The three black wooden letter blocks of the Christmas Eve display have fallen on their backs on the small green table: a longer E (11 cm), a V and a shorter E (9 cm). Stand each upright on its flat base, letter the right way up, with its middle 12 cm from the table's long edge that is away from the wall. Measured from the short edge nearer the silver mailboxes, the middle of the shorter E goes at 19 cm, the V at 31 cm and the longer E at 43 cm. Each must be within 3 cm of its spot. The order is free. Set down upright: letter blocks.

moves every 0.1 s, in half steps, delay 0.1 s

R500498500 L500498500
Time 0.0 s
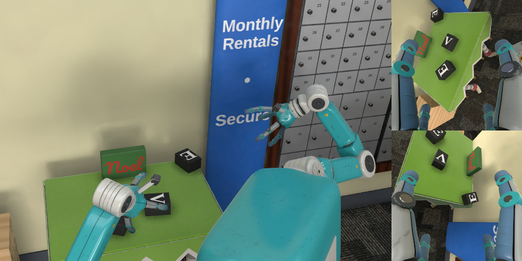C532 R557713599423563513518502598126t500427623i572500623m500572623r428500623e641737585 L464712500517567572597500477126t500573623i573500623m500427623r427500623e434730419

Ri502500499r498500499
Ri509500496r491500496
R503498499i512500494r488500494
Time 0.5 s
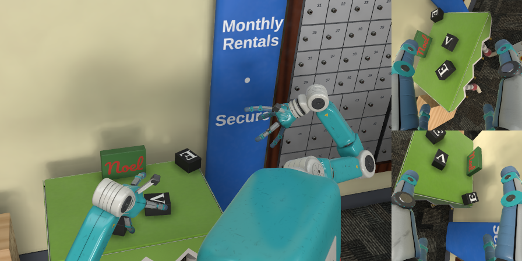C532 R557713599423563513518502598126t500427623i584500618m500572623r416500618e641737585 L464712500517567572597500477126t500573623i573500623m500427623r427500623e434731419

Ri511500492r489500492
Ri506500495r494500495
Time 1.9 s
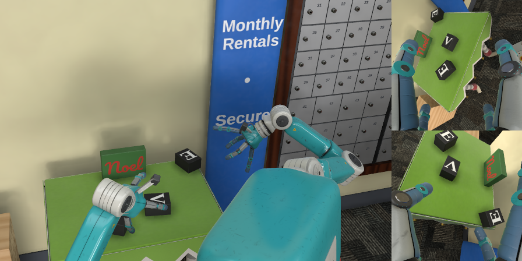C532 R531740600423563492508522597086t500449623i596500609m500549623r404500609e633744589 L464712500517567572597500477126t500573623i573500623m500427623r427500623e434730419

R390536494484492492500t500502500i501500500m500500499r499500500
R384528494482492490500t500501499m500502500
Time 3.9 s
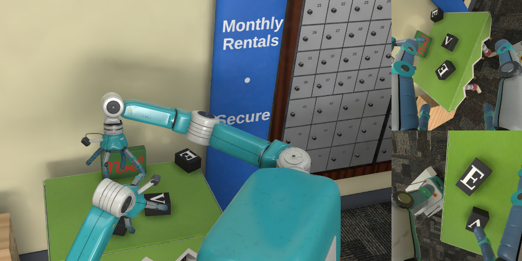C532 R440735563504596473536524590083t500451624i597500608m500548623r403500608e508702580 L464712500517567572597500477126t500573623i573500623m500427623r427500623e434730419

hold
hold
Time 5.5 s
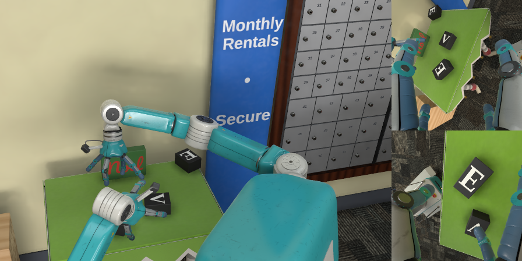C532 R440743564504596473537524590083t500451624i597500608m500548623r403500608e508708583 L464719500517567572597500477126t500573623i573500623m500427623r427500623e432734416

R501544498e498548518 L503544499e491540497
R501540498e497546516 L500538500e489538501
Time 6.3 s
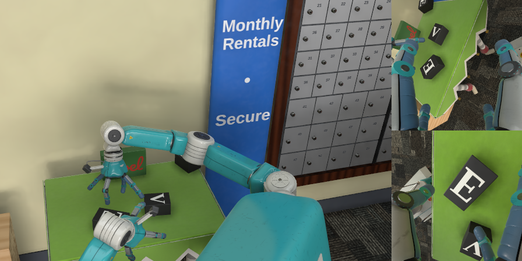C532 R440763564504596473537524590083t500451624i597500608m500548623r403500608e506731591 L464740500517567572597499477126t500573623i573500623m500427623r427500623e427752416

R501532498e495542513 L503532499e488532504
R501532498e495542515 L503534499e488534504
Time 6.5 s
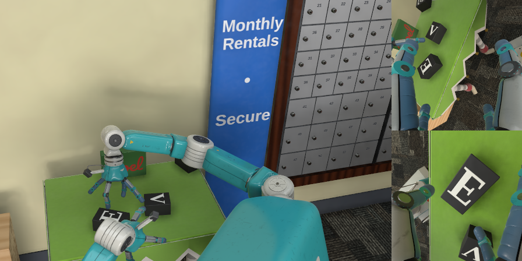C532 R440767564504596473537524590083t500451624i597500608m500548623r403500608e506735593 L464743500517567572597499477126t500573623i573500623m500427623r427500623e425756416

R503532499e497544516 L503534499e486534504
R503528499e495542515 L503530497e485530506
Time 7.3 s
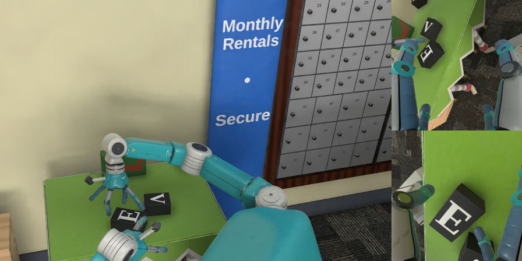C532 R440773563503596473537524590083t500451624i597500608m500548623r403500608e505744596 L464750500517567572597500477126t500573623i573500623m500427623r427500623e422761418

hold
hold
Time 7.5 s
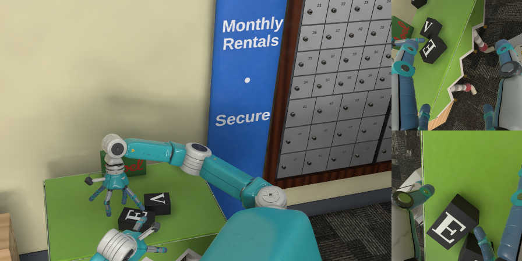C532 R440773563503596473537524590083t500451624i597500608m500548623r403500608e505744596 L465750500517567572597500477126t500573623i573500623m500427623r427500623e422762418

hold
R511492504501494498500e508490507
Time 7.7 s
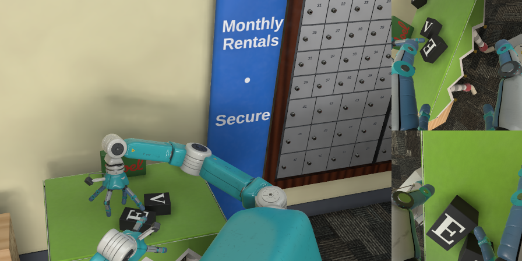C532 R440773563503596473537524590083t500451624i597500608m500548623r403500608e505744596 L464750500517567572597500477126t500573623i573500623m500427623r427500623e422762418

R524490510499488496500e513482513
R533498514498484495500e521484520
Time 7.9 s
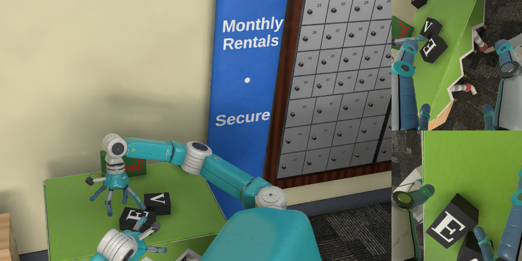C532 R442773564505596473534523591083t500451624i597500608m500548623r403500608e505743597 L464750500517567572597500477126t500573623i573500623m500427623r427500623e422762418

R538516513498480495500e524494523
R533538507499484496500
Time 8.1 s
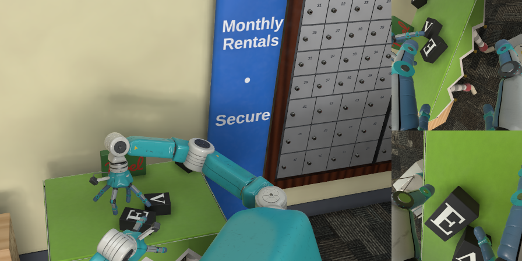C532 R445773566508596473529524593083t500451624i597500608m500548623r403500608e507741599 L464750500517567572597500477126t500573623i573500623m500427623r427500623e422762418

R523552500499490496500
R514550496499494497500
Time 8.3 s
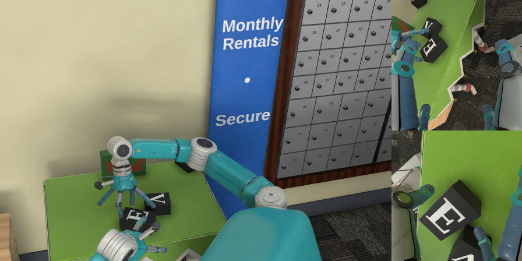C532 R449780566512596473524524594083t500451624i597500608m500548623r403500608e510744602 L464750500517567572597500477126t500573623i573500623m500427623r427500623e422762418

R505540498
R503526499
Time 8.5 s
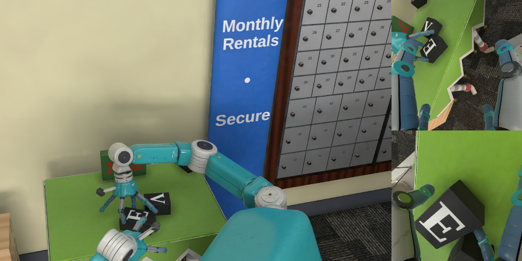C532 R450784566513595473523524594083t500451624i597500608m500548623r403500608e511745603 L464750500517567572597500477126t500573623i573500623m500427623r427500623e422762418

R501516498
hold
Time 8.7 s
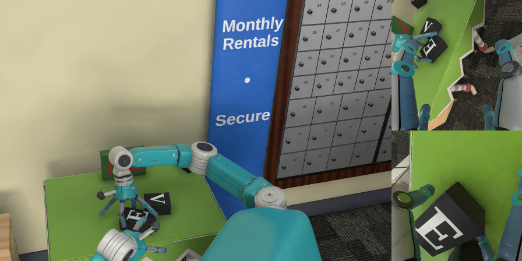C532 R450786566513595473522524594083t500451624i597500608m500548623r403500608e511747603 L464750500517567572597500477126t500573623i573500623m500427623r427500623e422762418

hold
hold
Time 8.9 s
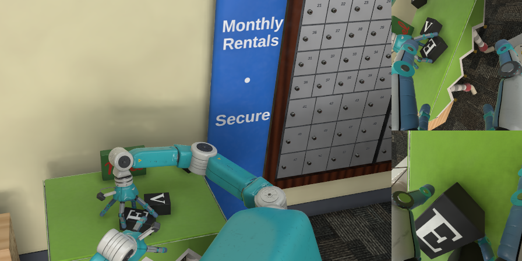C532 R450787566513595473523524594083t500451624i597500608m500548623r403500608e511748603 L464750500517567572597500477126t500573623i573500623m500427623r427500623e422762418

Rt500504500m500496500
Rt500512500m500488500
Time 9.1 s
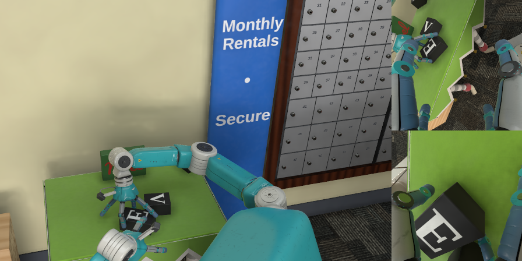C532 R450787566513595473523524594082t500452624i597500608m500548623r403500608e511748603 L464750500517567572597500477126t500573623i573500623m500427623r427500623e422762418

R503498499
Rt500512500m500488500
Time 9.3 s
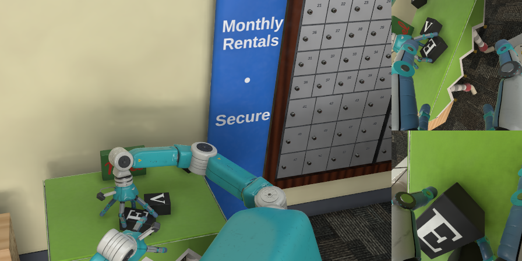C532 R450787566513595473523524594066t500460624i597500608m500540624r403500608e511748603 L464750500517567572597500477126t500573623i573500623m500427623r427500623e422762418

Rt500502499i499500501m500496499r501500501
Rt500506498i496500503m500491498r504500503
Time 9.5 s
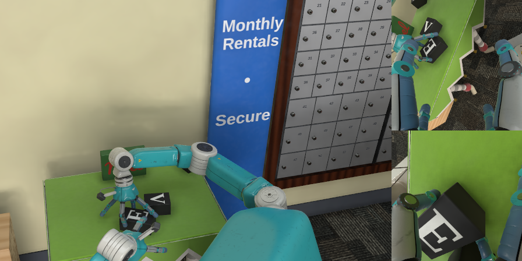C532 R450787566513595473523524594065t500461624i597500608m500540624r403500608e511748603 L464750500517567572597500477126t500573623i573500623m500427623r427500623e422762418

Rt500507498i495500504m500489498r505500504
Rt500509498i495500504m500488498r505500504
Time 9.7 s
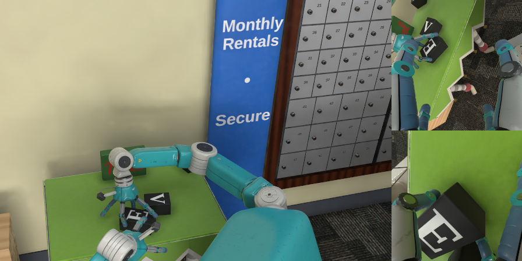C532 R450787566513595473523524594064t500461623i594500610m500539623r406500610e511748603 L464750500517567572597500477126t500573623i573500623m500427623r427500623e422762418

Ri495500504r505500504
R503492499i495500504r505500504
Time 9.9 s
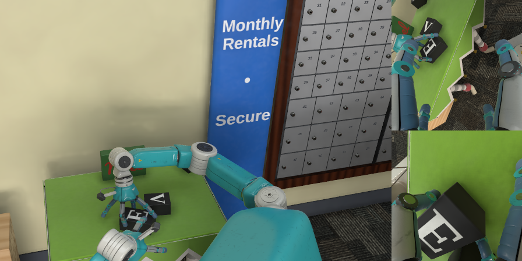C532 R450787566513595473523524594064t500462623i591500613m500539623r407500611e511748603 L464750500517567572597500477126t500573623i573500623m500427623r427500623e422762418

R504486499499500502500i494500504r505500504
R507474498501500504500i494500504r505500504
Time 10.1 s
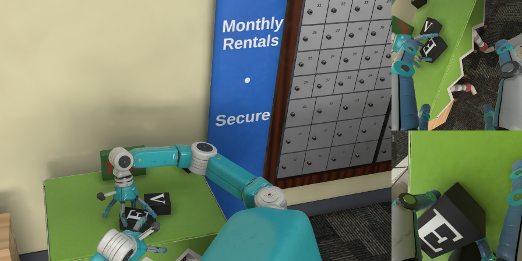C532 R450787566513595473523524594064t500462623i589500615m500539623r408500612e511748603 L464750500517567572597500477126t500573623i573500623m500427623r427500623e422762418

R510466497501502504500i494500504r505500504
R516458495502502507500t500507499i494500503r506500504
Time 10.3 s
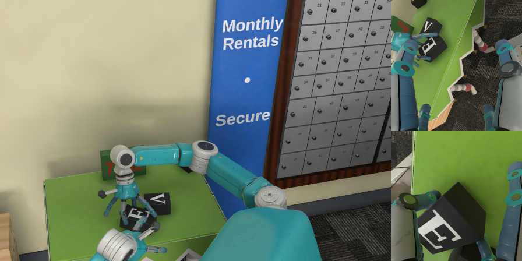C532 R451784566511596473522524595064t500462623i585500617m500539623r411500614e512747604 L464750500517567572597500477126t500573623i573500623m500427623r427500623e422762418

R525450496503502510500i494500503r506500504
R534446493504504514500i494500503r506500504
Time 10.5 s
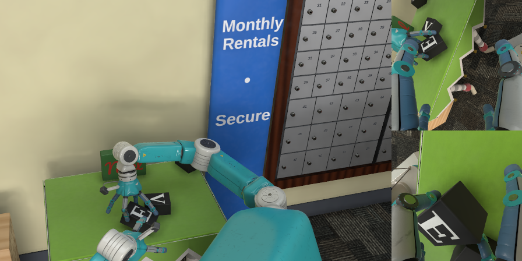C532 R453780565508596474522524595063t500462623i581500619m500539623r414500617e513745605 L464750500517567572597500477126t500573623i573500623m500427623r427500623e422762418

R541448491504506518500i495500503r506500503
R542452489505508516500
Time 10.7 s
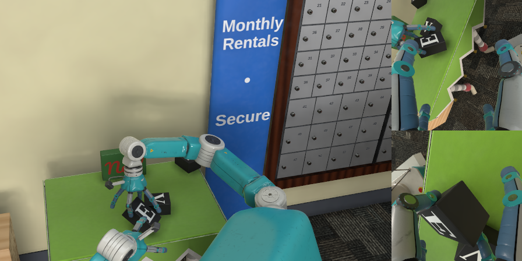C532 R458773564500597476523524594063t500462623i578500621m500539623r418500619e519741609 L464750500517567572597500477126t500573623i573500623m500427623r427500623e422762418

R533454490506510513500
R504458489511522506500i499500500r503500502
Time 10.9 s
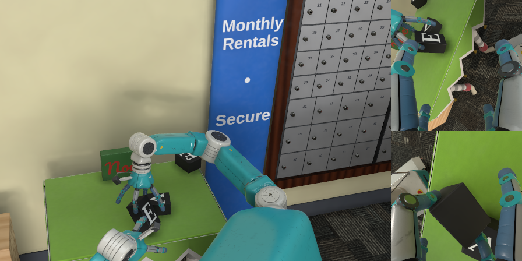C532 R461769563494597478525523594062t500462623i576500622m500538623r421500620e523739611 L464750500517567572597500477126t500573623i573500623m500427623r427500623e422762418

R472466490515538499500r504500502
R436478489522554497500
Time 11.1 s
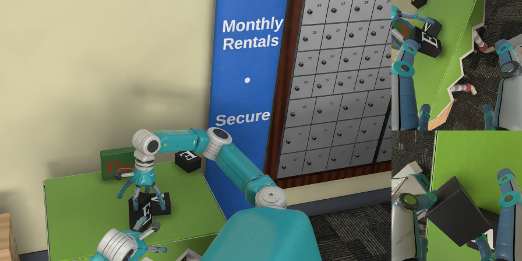C532 R460766563492598483533519592062t500462623i575500622m500538623r422500621e522737610 L465750500517567572597500477126t500573623i573500623m500427623r427500623e422762418

R411486488526566498500r501500500
R399490486528572503500r501500500
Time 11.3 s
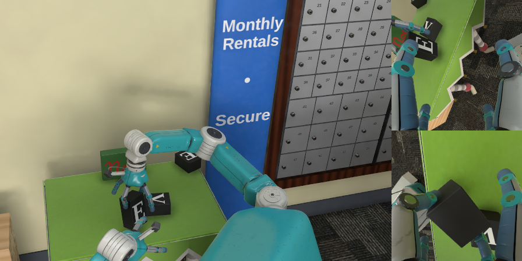C532 R449764561490599496559509581062t500462623i575500622m500538623r425500622e512732601 L464750500517567572597500477126t500573623i573500623m500427623r427500623e422762418

R400494489530572506500
R415498490525562508500
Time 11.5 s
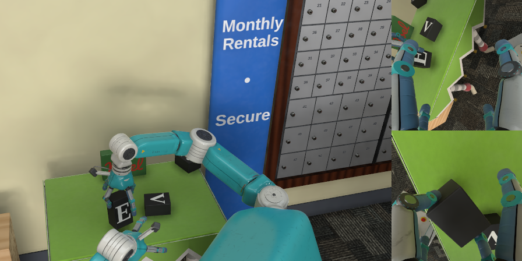C532 R438764561490599510578502563062t500462623i575500622m500538623r425500622e504728591 L464750500517567572597500477126t500573623i573500623m500427623r427500623e422762418

R435504492520548511500
R459508496512530508500
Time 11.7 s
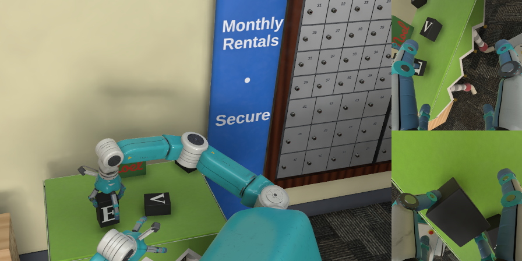C532 R432764560489598517586501550062t500462623i575500622m500538623r425500622e501728586 L464750500517567572597500477126t500573623i573500623m500427623r427500623e422762418

R480506497507514504500
R492502499
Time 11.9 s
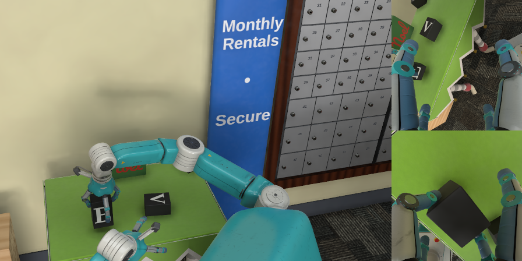C532 R428766560489597522591501542062t500462623i575500622m500538623r425500622e497728580 L464750500517567572597500477126t500573623i573500623m500427623r427500623e422762418

R498498499501500503500
hold
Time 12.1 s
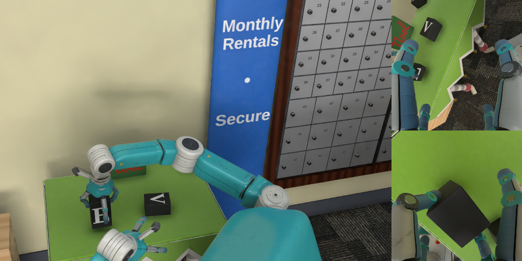C532 R427766560488597523591501541062t500462623i575500622m500538623r425500622e497728580 L464750500517567572597500477126t500573623i573500623m500427623r427500623e422762418

hold
R503504499
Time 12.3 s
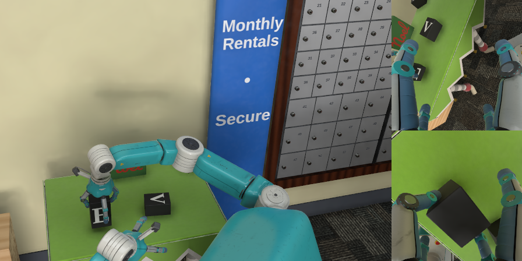C532 R427766560488597523591502541062t500462623i575500622m500538623r425500622e497728580 L464750500517567572597500477126t500573623i573500623m500427623r427500623e422762418

R503510499500502500500
R500516500502502501500
